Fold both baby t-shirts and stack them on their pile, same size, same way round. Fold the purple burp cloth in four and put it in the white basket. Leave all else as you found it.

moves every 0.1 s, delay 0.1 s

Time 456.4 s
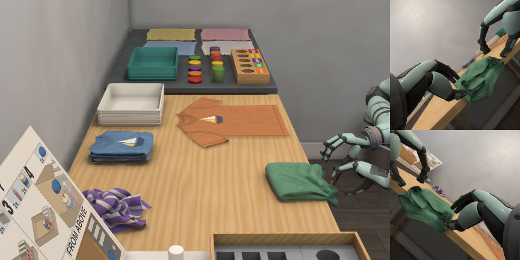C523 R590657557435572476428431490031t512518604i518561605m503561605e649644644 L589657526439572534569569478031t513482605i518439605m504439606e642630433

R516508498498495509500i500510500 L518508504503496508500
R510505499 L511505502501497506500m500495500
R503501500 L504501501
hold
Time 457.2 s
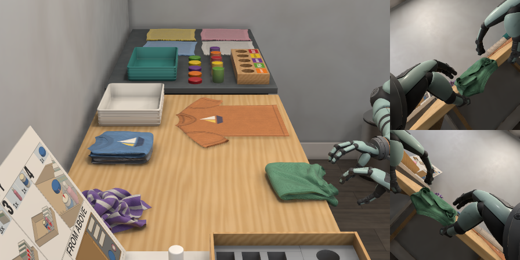C523 R595660556429564471437424487060t512503604i518575605m503575605e653645646 L595660527430564532562577484060t513497605i518424605m504424605e649639436

R499501500499501506500t500497500i500504500m501504500 L499502502501499505500t500504500i500496500m500496500
R497503499499501511500t500491500i500510500m501510500 L498504505502498510500t500510500i500490500m500490500
R497504499499501512500t500487499i500512499m500514500 L498505506502497512500t500513499m500487500
R498503499498501512500i500509499 L498505506502497512500i500492499m500490500e501513514
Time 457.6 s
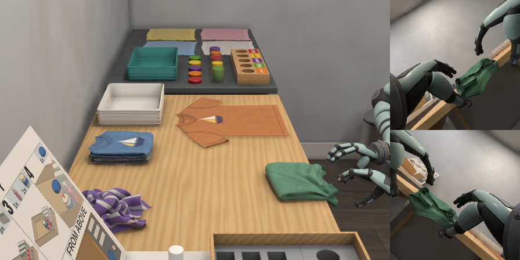C523 R594661556422556471445417489073t512497605i518583606m504582605e654646644 L594661529423556532555583487074t513504605i518417606m503418605e650642438

R498503498498501512500 L498505507502497512500i500496499e499512515
R497504498498501512500 L497505506502498512500
R495504499498501511500 L495505503502499511500
R493504501498500511500e495502492 L493505500502499510500
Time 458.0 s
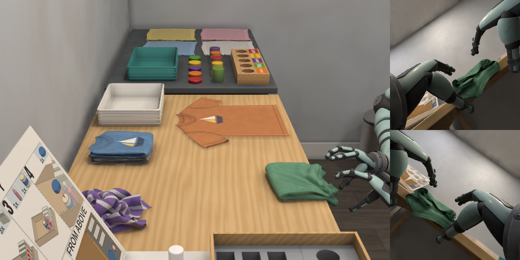C523 R592663555413540471461408492080t512489603i518589604m503590605e655649641 L592664531413540530539592491081t513510603i518411604m503411605e651647444

R492504501498500510500e493501492 L492505499502500510500
R491504501498500509500 L491504499502500510500
R491502501499500506500 L490501499501500506500
R490499501 L490499500
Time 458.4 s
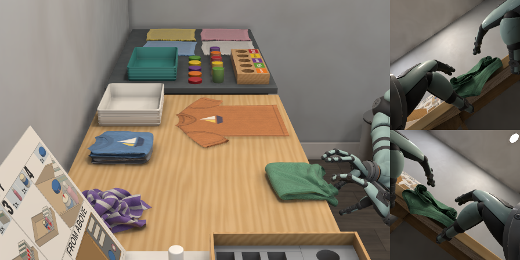C523 R588665556408526470474404495080t512489603i518589604m503590605e653650638 L588666531408526531525597494081t513510603i518411604m503411605e650649449

R490498500 L491499500
R490498500 L491499500
R491499500 L490498500
R491499500 L490498500
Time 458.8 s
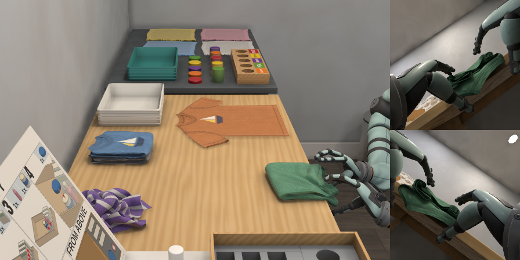C523 R583665556408525470475403495080t512489603i518589604m503590605e651650636 L583666531408526531525597494081t513510603i518411604m503411605e648649450

R490499500 L491498500
R491498500 L492498500
R495498500 L495499500
hold
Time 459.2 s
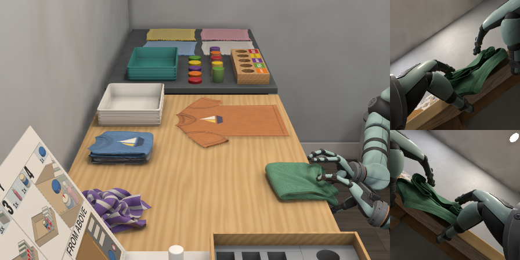C523 R579665556408525470475403495080t512489603i518589604m503590605e649649635 L579666531408526531525597494081t513510603i518411604m503411605e646648451

L501498500
hold
R502497500 L501497500
R503493500 L503491500
R504488500t500502501i500499501m500498500 L504484500t500498501i500501501m500502500e496494495
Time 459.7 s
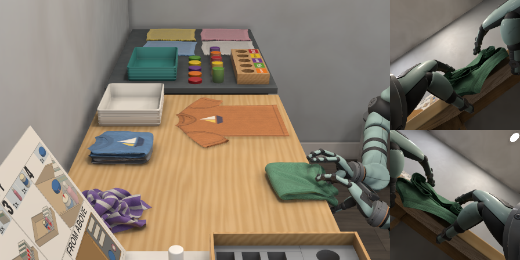C523 R579665556408526470475403495080t512489603i518589604m503590605e649649635 L579666531408526531525597494081t513510603i518411604m503411605e646648451

R504484500 L504482500e495493494
R503484500t500504501i500498501m500497500 L503483500t500496501i500502501m500502500
R501486500t500504501i500495501 L500486500t500494502i500503501m500501500
R498488500t501512503i500490503m500495501 L498489499t500488503i499507502m500502501
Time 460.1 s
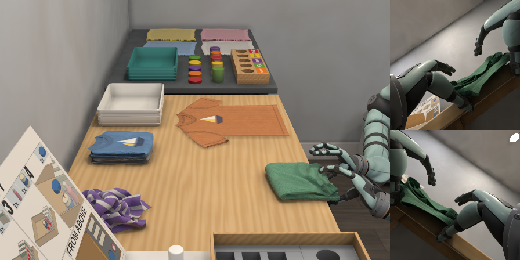C523 R580659556408526470475403495080t512491604i518587605m503588605e649648637 L580659531409526531525597494081t513509604i518413605m503412605e645646448

R497492500500500499500t501504500i500497500m500496500 L497492500500500499500t500497500i500504500m500505500
R497495500t500507502i500495501m500496500 L498494500t500494501i500505501m500503500
R499497500500500499500t500516502i499489501m500494500 L499497500500500499500t500483502i500511502m500507500
R500500500500500499500t500523502i499487500m500492500 L500501500500500499500t501476501i499515501m500508500
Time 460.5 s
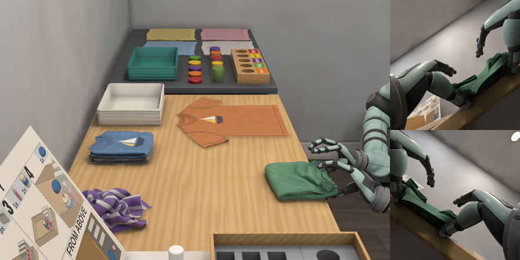C523 R579656556408527470474404495071t513498605i518579607m503583605e648647638 L579656531409527531526596494073t513503605i518419606m503416606e644645447

R500501501500500499500t501531500i500485499m500490500 L500502500500500499500t501467498i499519500m500511500
R499502501t500526498 L498502500t501472497
R498502500501500500500t501526493i500487495m500487498 L497501500500500500500t501473494i500512497m500510499
R501502500501500499500t499499497i501497498m500487500e497499500 L501502500500500499500t499506499i501501498m500513500
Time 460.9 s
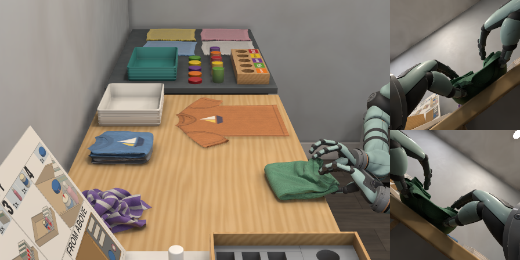C523 R579657556409529470472404495031t514523607i517561607m503573605e648647638 L579657531409529531528596494031t514476606i517438607m504427606e644645447

R503501500t499487499i500504499m500492500e498499500 L503501500t498518501i501493499m500505500
R503501500500500499500i500505501m500495501e499500499 L503501500499500499500t498515501i501496500m500506500
R502501500t499487500i500508500m500504500 L502501500t499512500i500494500m500497500
R501501500500500499500t500495500i500503500m500501500 L501501500500500499500t500503500i500499500m500500499
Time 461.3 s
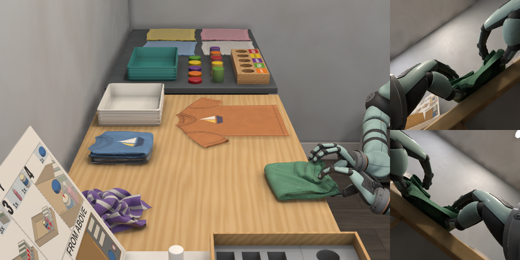C523 R579658556409530471470405494028t513520604i517560605m503562605e648647638 L579658531410530531530595493034t513483605i518437605m504436605e645645447

R501501500500500499500t500496500i500504500m500504500 L501502500t500503500i500498500m500498500
R501502500500500499500t500500501i500499500m500499500 L502502500500500499500t500499500i500501500m500501500
R501502500500500499500 L502502500t500502500i500502500m500502500
R501502500t500501501i500497500m500497500 L501503500500500499500t500499500i500503500
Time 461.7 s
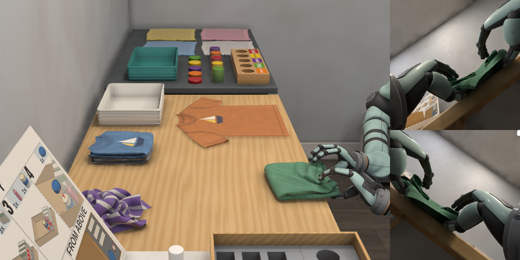C523 R579659556410531471469405494034t513518604i517564605m503564605e648647638 L579659531410532531531595493035t513482604i518435605m504435605e645645447

R501502500501500499500t500502500m500499500 L501503500t500499500m500501500
R501503500t501510498i500493499m500496499 L501502500499500499500t501490498i500508498m500504499
R501502500500500499500t502521493i500484496m500491498 L501502500499500498500t502481494i499514496m500508498
R502501500500500499500t503531486i499477492m500487496 L501501500t503474490i499519494m500511497
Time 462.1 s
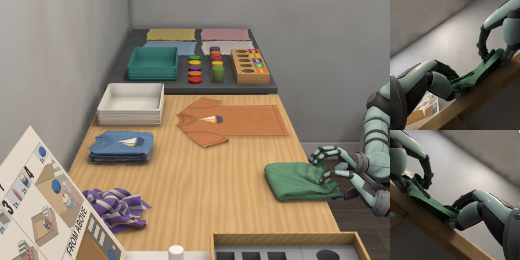C523 R580661556410533471468406493024t513524604i517560605m503562605e648647638 L580661531411533530532594493026t513477603i518440605m504438605e645646447

R502501500500500499500t502523489i499483494 L502501499t502479491m500509497
R502501500500500499500t501511496i500491497m500495499 L503501499500500499500t501484493i500513496m500507498
R502501500500500499500t500504499i501495499m500499501 L502501500t502483492i500514496m500506499
R502501500500500499500i501494499 L502501500500500499500t502482491i500516495m500506499
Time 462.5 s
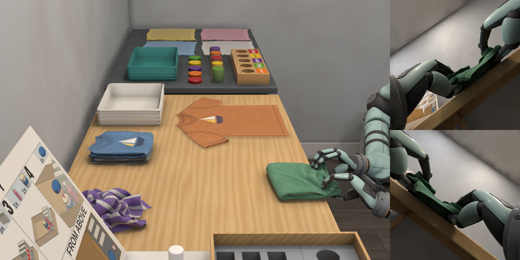C523 R580662556411535471466406493003t514536601i516551603m503552603e649647638 L580662531411535530534594492004t515464600i517448603m504447602e646646447

R502502501501500499500t500506499i500493499m500497500 L502501500t502480489i499518493m500507498
R502502501501500499500t500507498 L502501500500500499500t502478488i499519492m500508497
R502501500500500499500i500492498m500496499 L502501500t502477488i500519492
R502501500500500499500t500509497m501496499 L501501500499500499500t503476487i501520492m501508497
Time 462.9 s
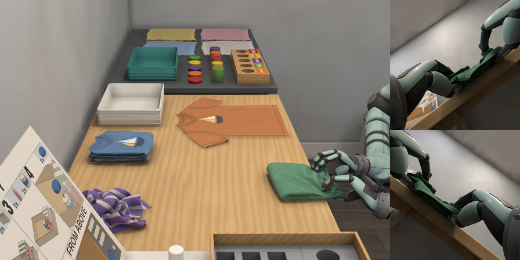C523 R581664556411536471464407492004t514534602i517551604m503552604e649648639 L581663531412536530536593492003t514464601i516448604m503449603e646646447

L501501499m501509497
Lt501474486m501510496
Ri499491497m500495498 L501499500i493519492
Rt500510496 Lm500511496
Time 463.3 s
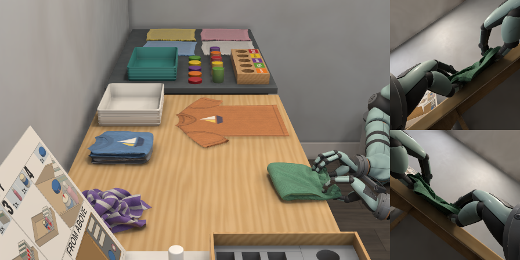C523 R581664556412537471464407492004t514534602i518551605m504552605e650648639 L581664530412537530536593492003t516465602i523450604m504449604e647646447

Lt502474485i495521491
Lt503474485i499523490
Li500523489m501511495
Lt504473484
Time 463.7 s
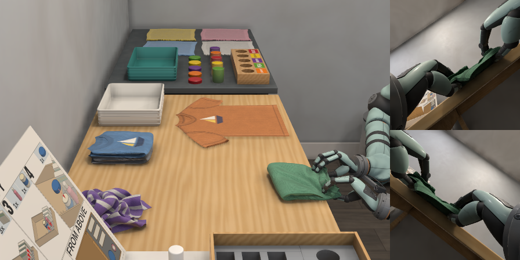C523 R581664556412537471464407492004t514534603i517551605m504551604e650648639 L581664531412537530536593492002t513464602i515449605m503450604e647646447

Li500523489
hold
R500498500500500499500 L500498500
R499494500500499497500 L499494500500501497500e495494496
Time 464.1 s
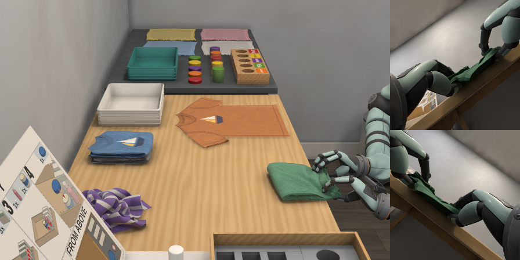C523 R581664556412537471463407492004t514534603i517551605m504551604e650648639 L581664530412537530536593492002t514464602i517449605m503450604e647646447

R499490501500498495500 L499490499500502494500e493489492
R499489501501497493500 L499489499500503493500
R498487501501497493500m500496499 L498487499500503493500
R495484500501498492500 L495484499499502492500
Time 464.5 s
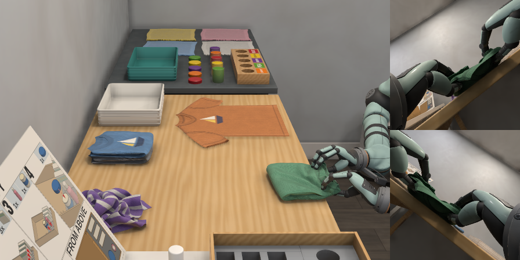C523 R580661557416545469456411490003t514534603i517550605m504551604e648645641 L580661530417545533544589490002t514464602i517449605m503450604e644643444

R491482500502499490500 L492482500498501490500
R490481500502500490500i500491497e484485505 L490481500497500490500
R490480500502500490500 L489480500497500490500
R490480500503500490500 L489479500498500490500
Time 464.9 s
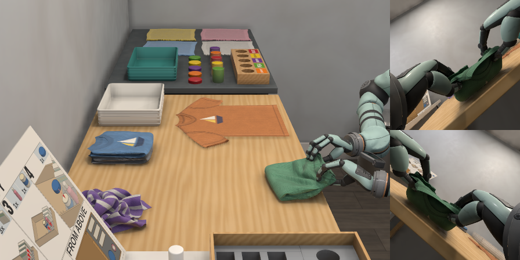C523 R577654557424557469444418488003t514534603i517550605m503550605e644639644 L576654530424557532556582487002t514464602i517449605m503450604e640637441

R489479500503500490500t500511496 L490480500498500490500i499523489e483480499
R487478500503500488500 L487479500497500488500
R484477500503500487500 L484477501497500487500
R483477500503500487500t500513495i499490497m500495498 L483477501497500487500t503472484
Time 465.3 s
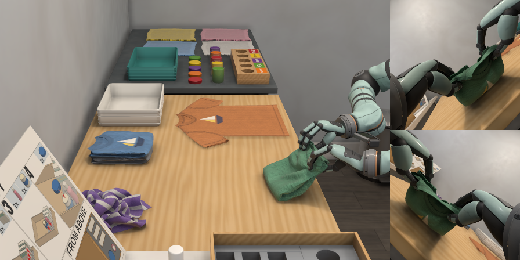C523 R571646557435571472431430484003t514534603i518550604m503550605e636632645 L571646530436570530569570484002t514465602i518450605m503450604e633629440

R483477499503500487500e476470497 L483477500497500487500
R483476500503500486500t501517492i499487495m500494497 L483476500497500486500m500511495
R483476500503500486500t502520490i500485494m501493497 L483476500497500486500
R484477500503500487500t502524488i500483493m501492497 L484477500497500487500m501511495e481465506
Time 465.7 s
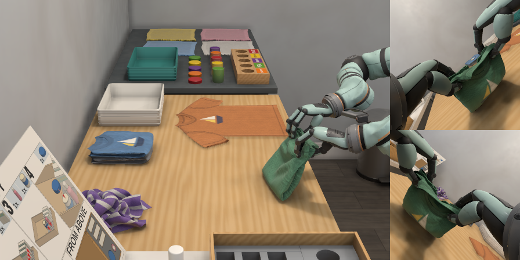C523 R563636557451583475418446482003t514534603i517549605m503549604e626619644 L563637530451583526582554481002t514465603i519450605m503451604e624617442

R485479500503500488500t503526485i500481491m501491496 L485478501497500488500t503471483
R485479501503500488500t503530482i498479489m500490495 L485479501497500488500
R485478501503500488500m500490495 L485479501497500488500
R485479501502500488500t503527485i501481491m500491496 L485478501497500488500
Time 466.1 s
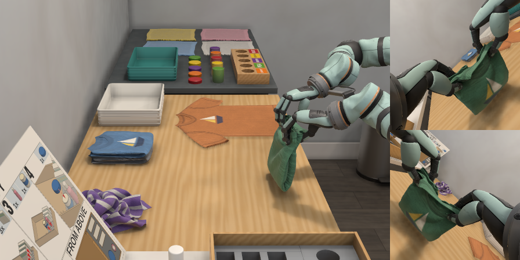C523 R556628557467592479409463479002t514534603i517549605m503548604e619607641 L556628531467592522590537478002t514465603i519450605m504451604e617603445

R486479500502500488500t502526486 L486479501498500488500
R489483500502500491500t501520491i499486495m501494498 L489484501498500491500
R491487501502500494500t501514495i502490497m501497499 L492487501499500494500i498522489
R492490501501500496500 L492489501499500496500
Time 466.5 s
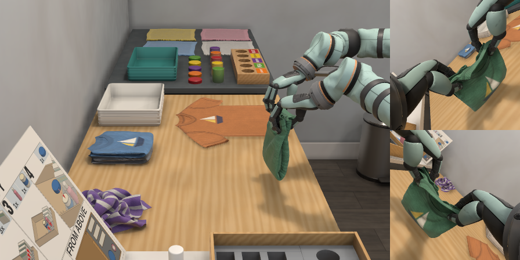C523 R551621557482597482405478479002t513533603i515549605m503548604e614596637 L550621531482597519595522477002t514465603i519450605m504451604e613593450

R493491501501500497500m500495498 L493490501499500497500
R497494501t500515494i500489496 L496493501499500498500
R500496500500500499500 Li499523489
hold
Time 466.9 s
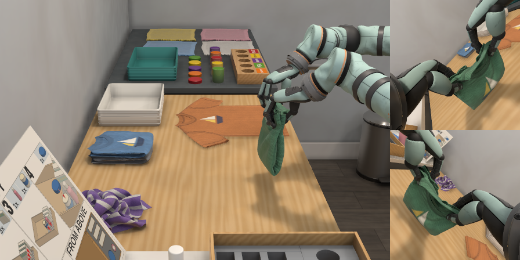C523 R548618558486597483404482478002t515533604i518548605m503548605e613593635 L548618532486598517596517477002t514465603i517450605m504451604e611589453

hold
Lm500511495
hold
R502498500 L502498500
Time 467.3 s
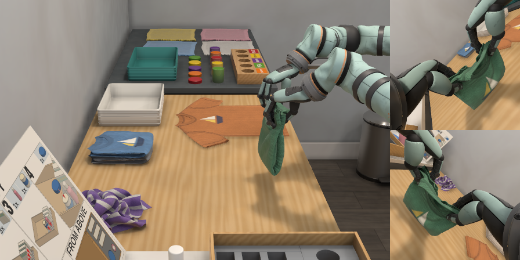C523 R548618558486598483404483478002t515533604i518548605m503548605e613593635 L548618532486598517596518477002t514466603i518451605m504451605e611589453

R502497500e498500500 L502497500e498501500
Re496502500 Le496503500
R501498500e495506500 Le495507500
Re494507500 Le494508500
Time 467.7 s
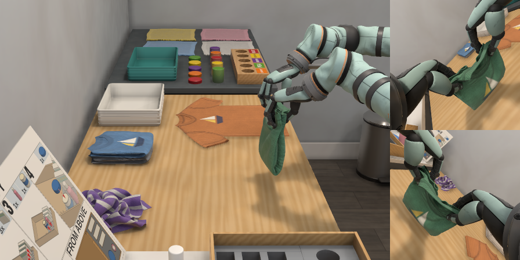C523 R548618558486598483404483478002t515533604i518548605m503548605e612593635 L548618532486598517596518477002t514466603i518451605m503451605e611590452

Re493509500 L501496500e493509500
Re492510500 Le493510500
Re491510500 Le492510500
R502496500e490511500 Le491511500
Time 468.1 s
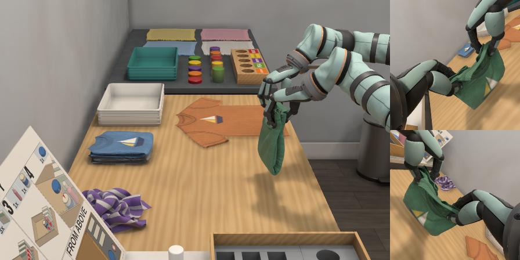C523 R548618558486598483404483478002t515533604i518548605m503548605e609597636 L548618532486598517596518477002t514466603i518451605m503451605e608593452

Re490513499 Le491513500
Re490512498 Le491513501
Re490512499 Le491513501
Re489513498 Le490514501
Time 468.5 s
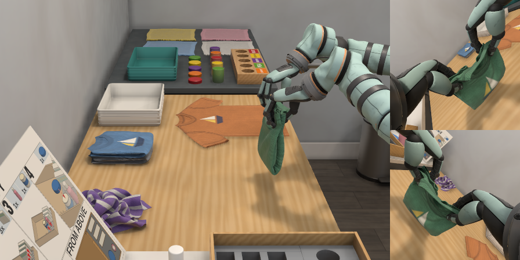C523 R548618558486598483404483478002t515533604i518548605m503548605e606601636 L548618532486598517596518477002t514466603i518451605m503451605e604598452

Re489514497 Le490514502
R501498500e490513497 Le490514502
Re491512497 L502498500e491513502
Re491512497 Le492512502
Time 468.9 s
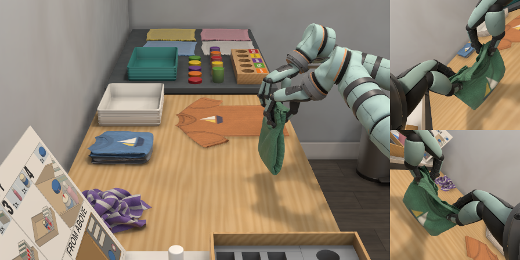C523 R548618558486598483404483478002t515533604i518548605m503548605e601607636 L548618532486597517596518477002t514466603i518451605m503451605e600604452

Re492511497 Le493511503
R501499500e493510497 L501499500e493511503
Re495508497 L501499500e494509502
R501500500 L501500500e495508503
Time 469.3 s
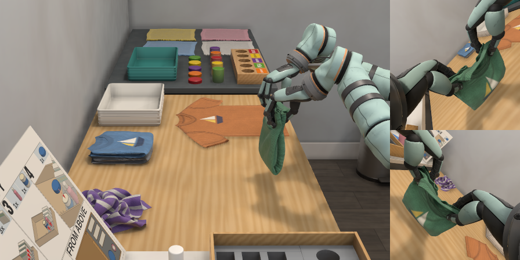C523 R548618558486598483404483478002t515533604i518548605m503548605e598610635 L548618532486598517596518477002t514466603i518451605m503451605e598607453

R501500500 L501499500
R501500500
hold
hold
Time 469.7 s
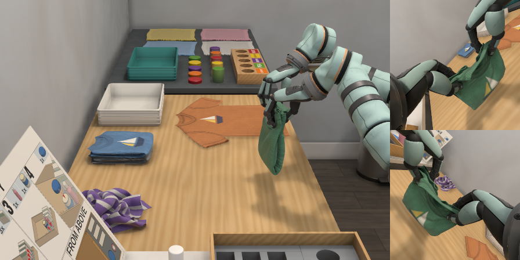C523 R548618558486597483404482478002t515533604i518548605m503548605e597611635 L548618532486597517596518477002t514466603i518451605m503451605e597609453

hold
hold
hold
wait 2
B502498500
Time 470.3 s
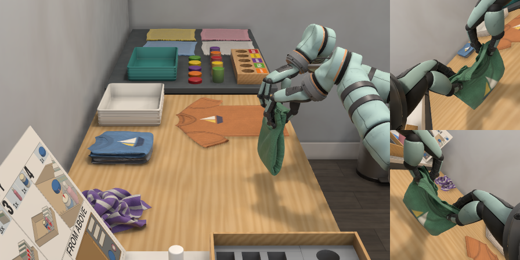C523 R548618558486598483404483478002t515533604i518548605m503548605e597612635 L548618532486598517596518477002t514466603i518451605m503451605e597609453

B508494500
B517487500
B527480500
B535475500
